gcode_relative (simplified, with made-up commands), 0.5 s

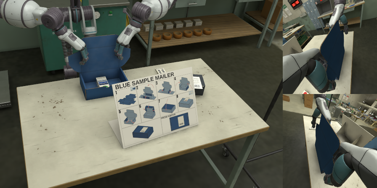R 623 -125 178, -20 -1 -98, 65 75 -14, 49, tips 21 23 153, 30 93 154, 6 93 154. L 624 134 178, -20 0 -98, -65 75 13, 49, tips 21 -24 153, 30 -93 155, 6 -92 154. Base. Camera 1965 -326 1019, -71 32 -62, 35 93 8

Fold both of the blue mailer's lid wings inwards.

T1 G91 G1 X17.1 Y9.8 Z2.6 A10.3 B1.0 C39.5 S42.9
T1 M100 (thumb) 0.7 6.6 0.1
T1 M100 (index) -0.3 -3.0 0.0
T1 M100 (middle) 0.0 -2.0 0.0
T2 G91 G1 X17.8 Y-9.8 Z4.0 A-10.5 B0.9 C-39.5 S42.0
T2 M100 (thumb) 0.6 -6.9 0.0
T2 M100 (index) -0.2 4.8 0.0
T2 M100 (middle) 0.0 1.2 0.2
M100 (base) 0.3 0.0 0.0
